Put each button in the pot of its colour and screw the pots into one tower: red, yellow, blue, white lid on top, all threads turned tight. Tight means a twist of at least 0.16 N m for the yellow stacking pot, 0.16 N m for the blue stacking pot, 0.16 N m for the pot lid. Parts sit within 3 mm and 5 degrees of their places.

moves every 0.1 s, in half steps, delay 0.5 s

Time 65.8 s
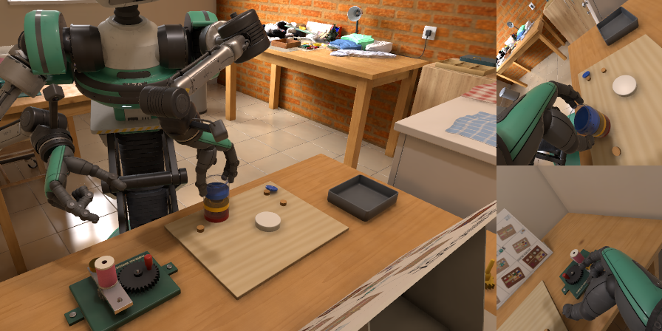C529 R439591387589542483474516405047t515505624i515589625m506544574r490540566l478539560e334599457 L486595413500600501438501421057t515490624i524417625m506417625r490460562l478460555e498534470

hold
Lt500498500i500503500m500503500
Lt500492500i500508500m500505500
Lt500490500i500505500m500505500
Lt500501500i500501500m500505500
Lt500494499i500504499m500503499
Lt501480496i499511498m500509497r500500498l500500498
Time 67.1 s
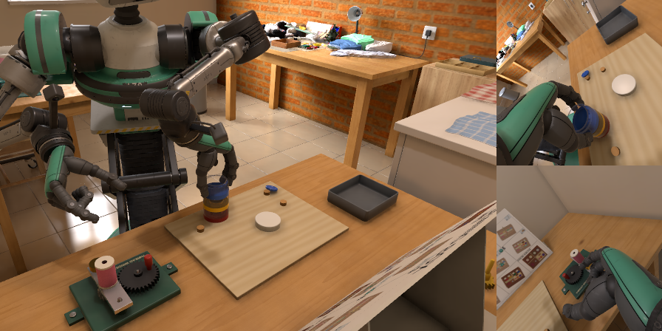C529 R439591387589543483474516405047t515505624i515589625m506544574r490540566l478539560e334599457 L486597413500600501438501421047t515485624i524423625m506423625r490460565l478461558e498534470

Ll500500498
L500510500r500499497l500500498
hold
L500510500500504500500
L500510500500520500500r499499499l500499499
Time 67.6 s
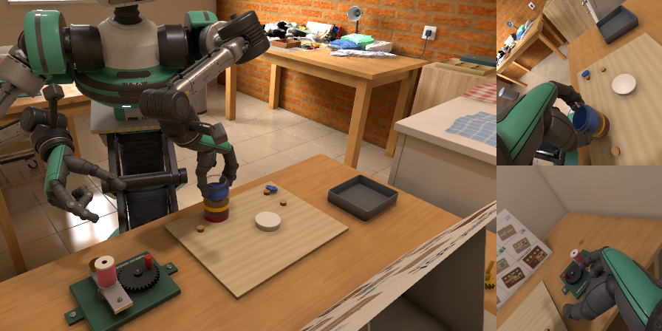C529 R439591387589542483474516405047t515505624i515589625m506544574r490540566l478539560e334599457 L486597413500600500439500421045t516483624i525423625m506423625r490460560l479460555e498534469

L500512500500542500500
L501512501500572503500
L501512501500596503500i497519496r500498499l500499499
L501512501500608503500
L501512501501612501500
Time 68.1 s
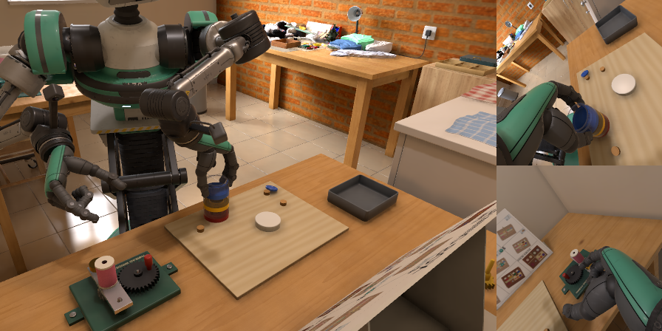C529 R439591387589542483474516405047t515505624i515589625m506544574r490540566l478539560e334599457 L486597413500600500437500422045t516484624i525423625m506423625r490459557l479460552e499534470

L500512503501612501500
L500512503500612503500
L500512503500612503500
L500512503500612503500
L500512503500612503500
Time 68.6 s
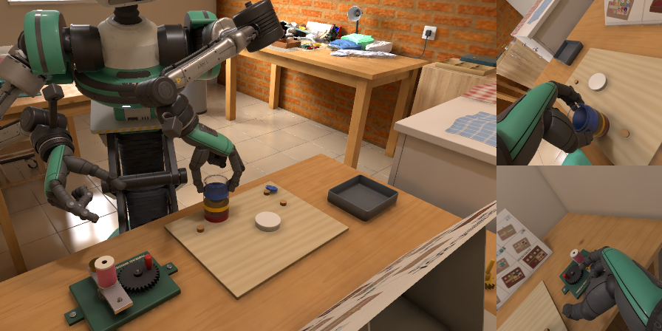C529 R439591387589542483474516405047t515505624i515589625m506544574r490540566l478539560e334599457 L486597413500600500401500484045t516484624i524423625m506423625r490457556l478458551e506528475

L497514503500612503500
L497514503501612501500
L499512504503612503500
L499512504503612503500
L500514503500612503500
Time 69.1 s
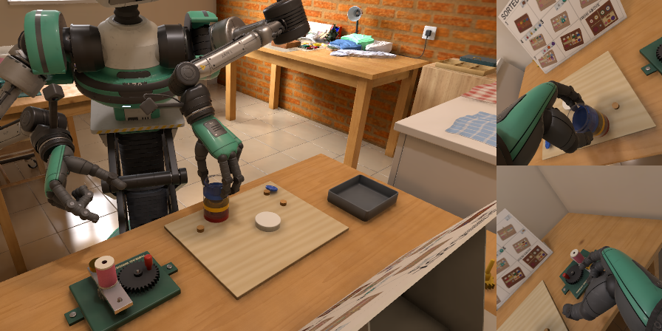C529 R439591387589542483474516405047t515505624i515589625m506544574r490540566l478539560e334599457 L487597413500600499431501572045t516484624i524423625m506423625r490457556l478458551e524527490

L501514501500612503500
L503512500500610503500
L501514499501612501500
L501514499501612501500
L501514499501612501500
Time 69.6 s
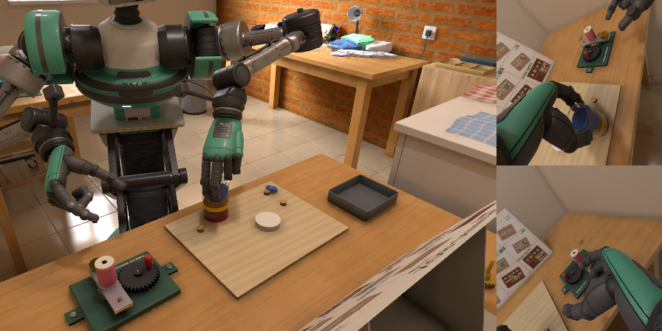C529 R439591387589542483474516405047t515505624i515589625m506544574r490540566l478539560e334599457 L486597413501600500521500598045t515484624i524423625m506423625r490457556l478458551e537534506

L501514499501612501500
L501514499501612501500
L501514499501612501500
L501514499500612500500
L501514499501612499500
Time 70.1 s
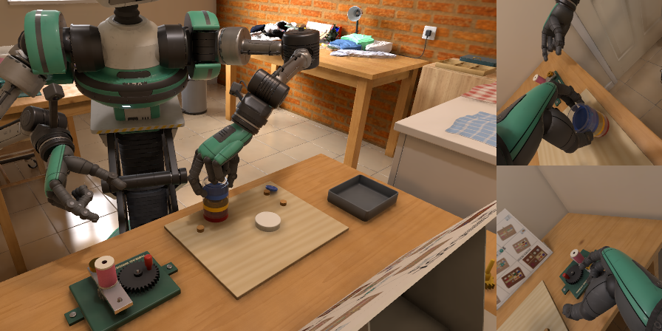C529 R439591387589542483474516405047t515505624i515589625m506544574r490540566l478539560e334599457 L486597413501600499592500539045t516484624i524423625m506424625r490457556l478458551e536545501

L501514499501612499500
L500514497501608499500
L501514499501590499500t500464489
L501512499501566499500
L501512499501538499500
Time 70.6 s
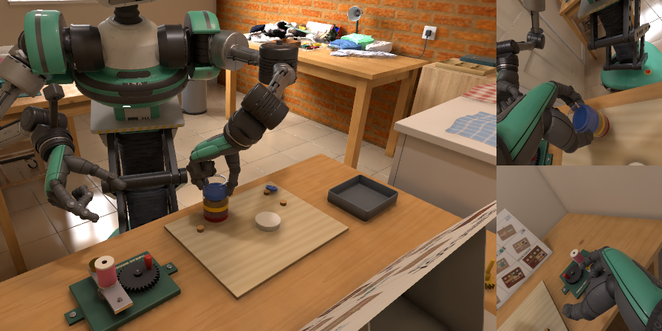C529 R439591387589542483474516405047t515505624i515589625m506544574r490540566l478539560e334599457 L486598413499600499584500446045t517483624i524423625m506423625r490457556l478458551e519550480

hold
L501512499
hold
Lt501473494i498515498m500513497e493490499
L501506499t501491499i499505499m500505499
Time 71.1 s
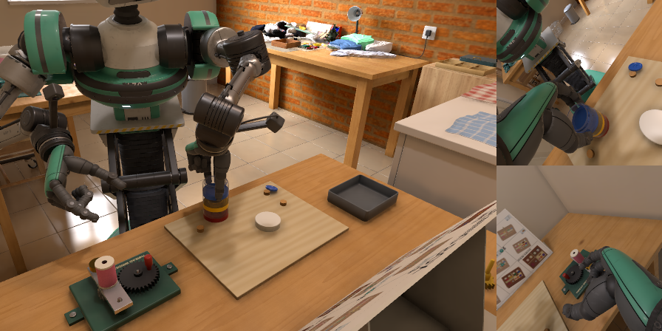C529 R439591387589542483474516405047t515505624i515589625m506544574r490540566l478539560e334599457 L486598413500600500523500403045t515483624i524423625m506423625r490457556l478458551e500544469

L501500499t500501500i500499500m500499500
Lt500501500i500499500
L501502499500498500500t500501500i500499500m500499500
L500502500500490500500t500502500i500498500m500498500
L500500500500478500500t500506500i500495500m500495500r500501501l500501501
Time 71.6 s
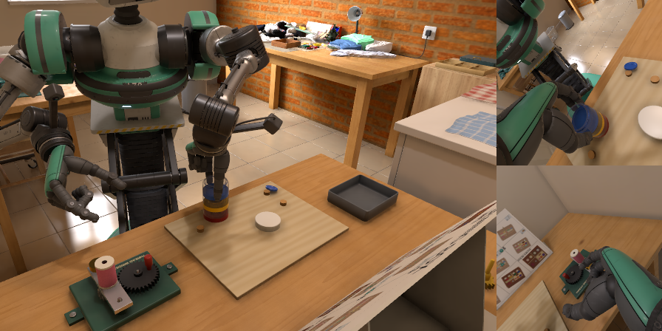C529 R439591387589542483474516405047t515505624i515589625m506544574r490540566l478539560e334599457 L486598413500600500520500402046t515484624i524423625m506423625r490457556l478458551e498542468

L500498500500454500500t501511500i500489500m500489500r500501502e522496509
L500496500500432500500t500508500i500492500m501491500r500502506l501502505
L501496501500410500500t500504500i500496500m501496500r500501504l501501503
L501496501500396500500r500503504l501501506
L502498504500388500500r500502504e603502569
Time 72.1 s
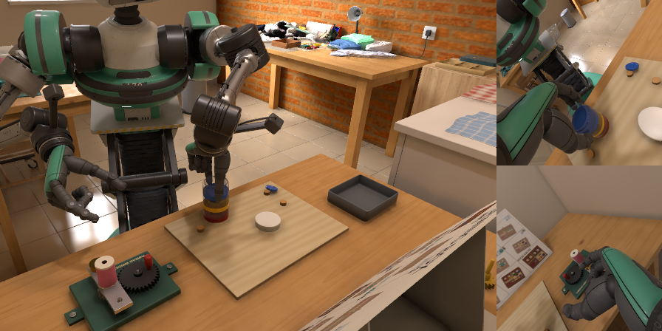C529 R439591387589542483474516405047t515505624i515589625m506544574r490540566l478539560e334599457 L486598413500600500525500403052t515487624i524420625m506420625r490457556l478458551e498541468

L500498503500386500500l500501504e604512584
L500496503500386500500
L499498501500388500500t500499500r500499501
L499498501499388499500r500499501e561476587
L499500501497388500500r500499501
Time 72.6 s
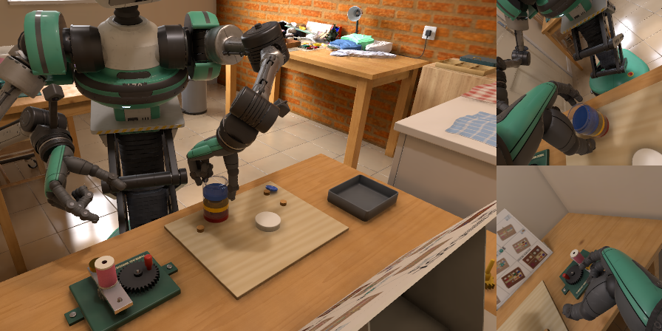C529 R439591387589542483474516405047t515505624i515589625m506544574r490540566l478539560e334599457 L487597413501600500582499443070t515496624i524411625m507411625r490460562l479460557e511540475

Re501502501 L499498501497396500500e529456568
L499498501499404501500
L499498501500414500500e491430530
L499502501500420500500
L499500501500426500500e469428504
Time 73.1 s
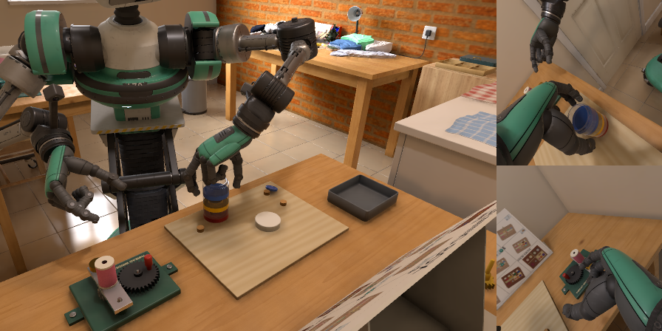C529 R439591387589543483474516405047t515505624i515589625m506544574r490540566l478539560e334599457 L487597413501600501593498537069t515495624i524411625m507411625r490460565l478461560e532539496

L500500503501426499500e477460495
L499500501501422499500e490492488
L500500500500420497500e498520476
L500500497500410497500e495528462
L501498499500398500500
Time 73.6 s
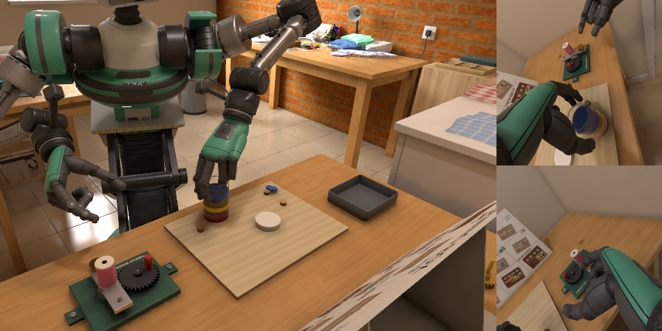C529 R439591387589542483474516405047t515505624i515589625m506544574r490540566l478539560e334600457 L487597413500600500539500592069t515495624i524411625m507411625r490460566l478461560e533524507

L499500499500390500500
L499498499500388497500
L499500499503386497500e425492422
L500500500503386497500
L499500501503386497500
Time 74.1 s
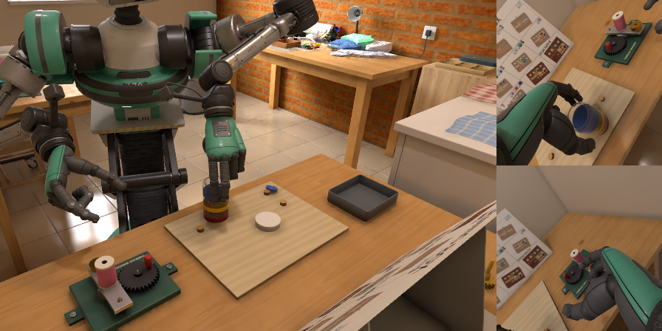C529 R439591387589543483474516405047t515505624i515589625m506544574r490540566l478539560e335600457 L487597413500600500468500595069t515495624i524411625m507411625r490460566l478461560e530522503

L499502501501386499500e429516441
L497500500503388500500
L499498499501388499500e442528454
L497500500501402499500
L500500500501422499500
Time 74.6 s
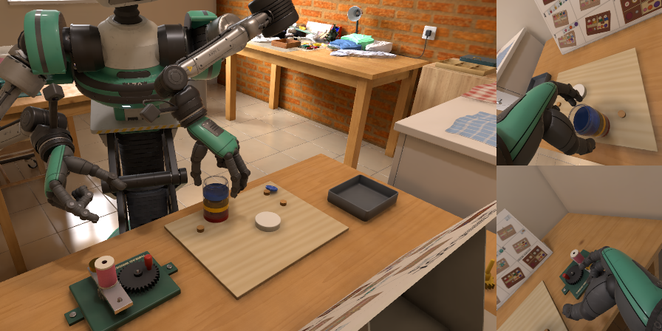C529 R439591387589542483474516405047t515505624i515589625m506544574r490540566l478539560e335599457 L487597413500600499403500526069t515495624i524411625m507411625r490460566l478461560e515521485

L500500500500452500500
L501500501500480500500
L500498500500496500500
hold
hold
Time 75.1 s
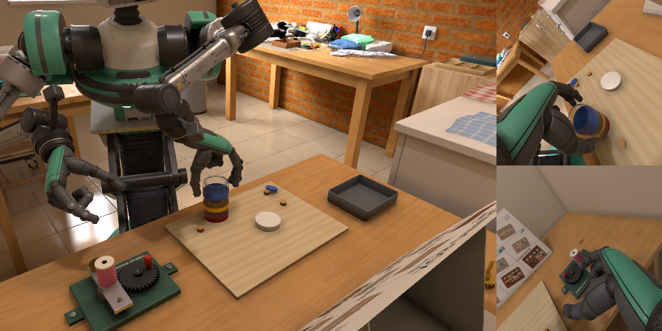C529 R439591387589543483474517405047t515505624i515589625m506544574r490540566l478539560e335600457 L486597413500600500422500438069t515495624i524411625m507411625r490460566l478461560e500528472

Lt500499500i500501500m500501500
L499498499t500496500i499502500m500502500
Lt501488500i499506500m500506500r500500498l501499498
L499498499t500495500i500505500m500505500r500500501l501500500
Lt500493500i500509500m500508500r500500501
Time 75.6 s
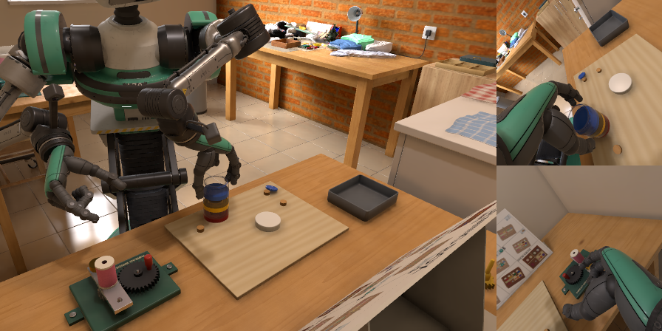C529 R439591387589542483474516405047t515505624i515589625m506544574r490540566l478539560e335600457 L486597413500600500432500427069t515495624i524411625m507411625r490460566l478461560e498531470

Lt500492500i500512500m500512500l500500501
Lt500489499i500505500m500505499r500500499l500500499
Lt501477496i499508499m499508498r500500497l500500498
Lt503464490i499513498m499513496l501500497
Li498515497m499515495r500500497
Lt503465489i498519496m500519494r500500497l501500497
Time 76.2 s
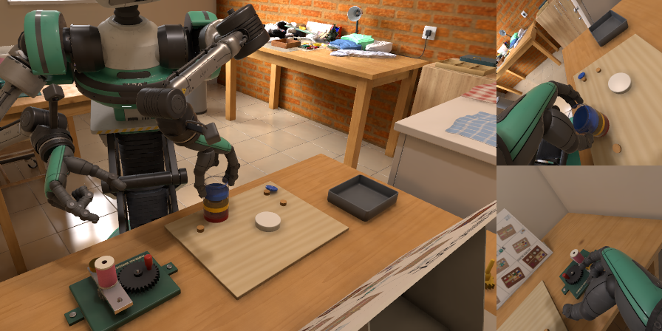C529 R439591387589543483474516405047t515505624i515589625m506544574r490540566l478539560e335600457 L486597413500600500432500427054t515487624i524418625m507418625r490460566l479461559e497531470

L500504500r500500497
L500510500m500519495r500500497l500500498
L500510500r500500497l500500498
hold
Lr499499498l500499498
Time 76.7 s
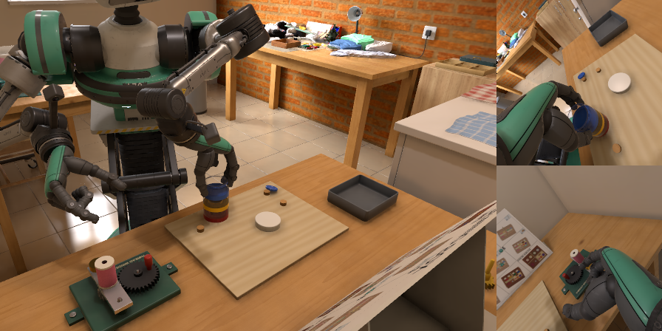C529 R439591387589543483474516405047t515505624i515589625m506544574r490540566l478539560e335600457 L486597413500600500432500427046t515482624i524421625m506420625r490460563l479461557e497531470

hold
L500510500500504500500
L500510500499520501500r500499499l500499499
L500510500500542503500
L500512500500570503500
L500512500501594501500r500498499l500499499
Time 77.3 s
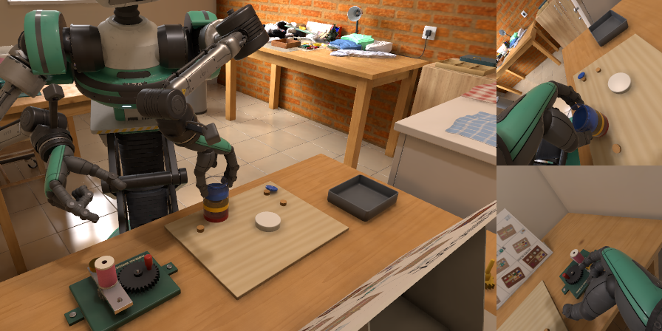C529 R439591387589542483474516405047t515505624i515589625m506544574r490540566l478539560e335600457 L486597413500600500432500427045t515482624i523422625m506421625r490460558l479461553e497532470

L501512501500608500500
L501512501500610503500
L501510501500610503500
L501512501500610503500
L501512501500610503500
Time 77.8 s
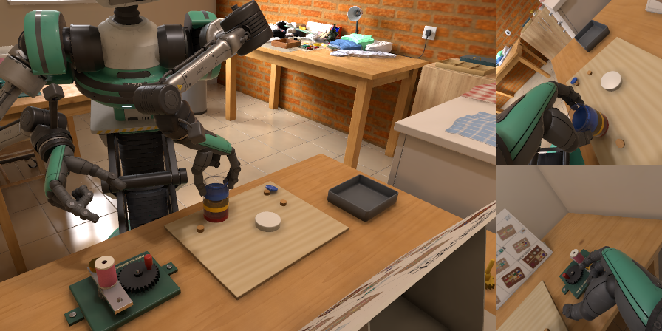C529 R439591387589542483474516405047t515505624i515589625m506544574r490540566l478539560e335600457 L486597413500600500415500448045t515482624i523422625m506421625r490459557l478459551e500529472

L501512501500610503500
L500512500501610501500
L500512500500610503500
L500514500500610503500
L500512503500610503500
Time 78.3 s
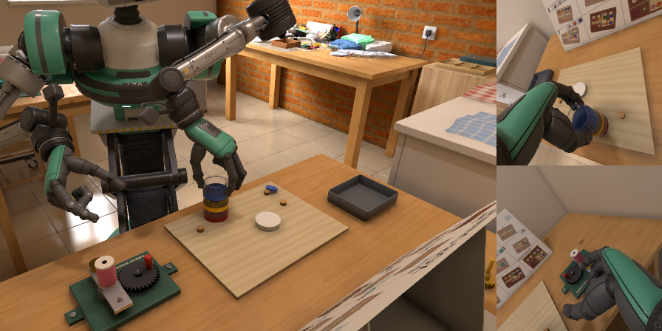C529 R439591387589542483474516405047t515505624i515589625m506544574r490540566l478539560e334600457 L486597413500600500408500538045t515483624i523423625m506422625r490457556l478458551e516523484

L500512503500610503500
L500512500500608503500
L501512499500608503500
L501514499500610503500
L501514499500610503500
